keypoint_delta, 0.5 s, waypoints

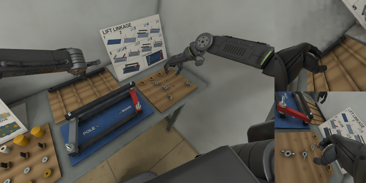R 183 419 480, 0 100 0, -94 0 35, 33, tips 13 17 105, 20 62 105, 5 62 105, -8 34 55, -18 33 50. L -269 411 446, -6 99 10, 57 11 -81, 28, tips 12 -19 104, 20 -59 106, 6 -59 106, -8 -34 54, -18 -33 49. Base. Head -20 50. Camera 541, 0 77 64, 100 0 0

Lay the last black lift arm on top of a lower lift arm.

R500500500496500502504500499t499500500i500500500m500500500r500500500l500500499 L417552580493499507499498500t500500500i500501500m500501500r500500501l500500500 B500500500
